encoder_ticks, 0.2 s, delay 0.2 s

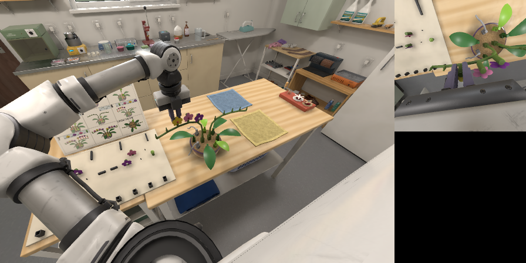R joints -39 109 77 110 67 95 -75, 655 -151 241, 0 -2 -100, 1 -100 2, 12. Torso joints 662. Base. Camera 243 -36 605, 62 -31 -72, -45 -89 0
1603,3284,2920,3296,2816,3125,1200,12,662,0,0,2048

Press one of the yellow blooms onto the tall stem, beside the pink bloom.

1603,3284,2920,3297,2816,3124,1198,25,662,0,0,2048
